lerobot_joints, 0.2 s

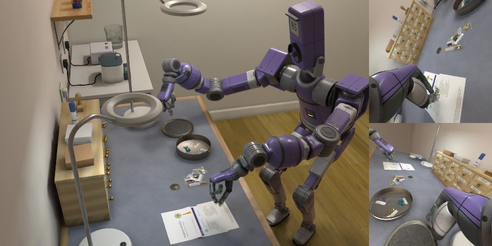R joints 84 47 6 79 65 -101 -12, 577 -414 118, -5 25 -97, 97 26 1, 0, tips 21 44 80, 17 47 124, 6 43 74, -10 40 66. L joints 122 17 -76 45 81 -51 -42, 787 98 65, 36 21 -91, -51 86 0, 0, tips 17 -40 122, 17 -56 124, 7 -45 63, -10 -43 56. Torso joints 236. Camera 1547 762 1049, -56 -62 -54, -74 67 0
{"right_j1.pos": 83.9, "right_j2.pos": 47.2, "right_j3.pos": 5.6, "right_j4.pos": 78.7, "right_j5.pos": 65.4, "right_j6.pos": -100.9, "right_j7.pos": -12.4, "right_grip.pos": 0, "right_thumb_x.pos": 20.9, "right_thumb_y.pos": 44.1, "right_thumb_z.pos": 80.2, "right_index_x.pos": 17.4, "right_index_y.pos": 46.6, "right_index_z.pos": 124.1, "right_middle_x.pos": 6.1, "right_middle_y.pos": 43.5, "right_middle_z.pos": 74.5, "right_ring_x.pos": -10.1, "right_ring_y.pos": 40.0, "right_ring_z.pos": 66.2, "left_j1.pos": 122.1, "left_j2.pos": 17.0, "left_j3.pos": -76.1, "left_j4.pos": 44.9, "left_j5.pos": 80.6, "left_j6.pos": -51.4, "left_j7.pos": -42.1, "left_grip.pos": 0, "left_thumb_x.pos": 16.6, "left_thumb_y.pos": -39.6, "left_thumb_z.pos": 122.4, "left_index_x.pos": 16.7, "left_index_y.pos": -56.2, "left_index_z.pos": 123.9, "left_middle_x.pos": 6.6, "left_middle_y.pos": -44.9, "left_middle_z.pos": 62.9, "left_ring_x.pos": -10.0, "left_ring_y.pos": -43.1, "left_ring_z.pos": 55.7, "t1.pos": 236.2}

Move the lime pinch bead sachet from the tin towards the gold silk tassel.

{"right_j1.pos": 83.8, "right_j2.pos": 47.2, "right_j3.pos": 5.6, "right_j4.pos": 78.7, "right_j5.pos": 65.4, "right_j6.pos": -100.9, "right_j7.pos": -12.4, "right_grip.pos": 0, "right_thumb_x.pos": 20.9, "right_thumb_y.pos": 44.1, "right_thumb_z.pos": 79.8, "right_index_x.pos": 17.1, "right_index_y.pos": 47.5, "right_index_z.pos": 124.8, "right_middle_x.pos": 6.2, "right_middle_y.pos": 43.4, "right_middle_z.pos": 75.2, "right_ring_x.pos": -10.1, "right_ring_y.pos": 40.0, "right_ring_z.pos": 66.1, "left_j1.pos": 120.6, "left_j2.pos": 16.9, "left_j3.pos": -76.0, "left_j4.pos": 44.6, "left_j5.pos": 80.1, "left_j6.pos": -50.1, "left_j7.pos": -43.2, "left_grip.pos": 0, "left_thumb_x.pos": 16.1, "left_thumb_y.pos": -42.6, "left_thumb_z.pos": 121.2, "left_index_x.pos": 16.9, "left_index_y.pos": -52.5, "left_index_z.pos": 122.4, "left_middle_x.pos": 6.6, "left_middle_y.pos": -44.1, "left_middle_z.pos": 63.5, "left_ring_x.pos": -10.0, "left_ring_y.pos": -43.2, "left_ring_z.pos": 55.7, "t1.pos": 236.2}
